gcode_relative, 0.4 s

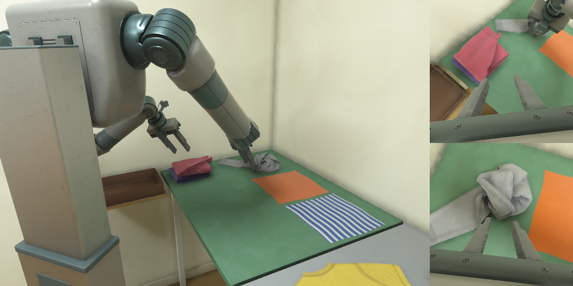R 756 -262 834, 36 -27 -89, -60 -80 0, 47. L 482 -24 981, 54 -21 -82, 0 -97 25, 58. Base. Camera -560 -602 1414, 88 35 -33, 36 -93 -3

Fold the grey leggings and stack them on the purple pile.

T1 G91 G1 X4.7 Y-2.2 Z-7.8 A0.8 B1.2 C-1.6 S46.8
